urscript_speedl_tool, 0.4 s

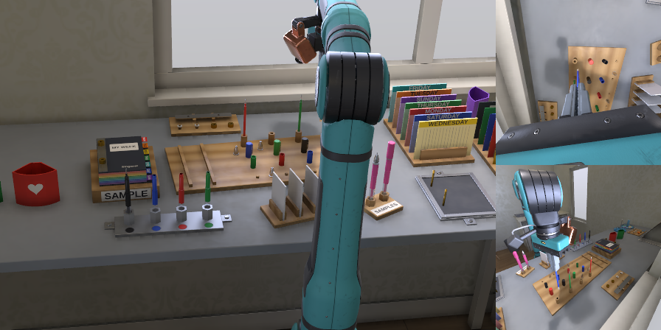R 211 852 1807, -1 100 0, 46 0 -89, 2. Camera 1047, 2 52 85, 100 -3 0

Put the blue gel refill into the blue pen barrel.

speedl(in_tool([-0.216, 0.063, -0.076, 0.00, 0.00, 0.04]), a=5)
rq_move(254)
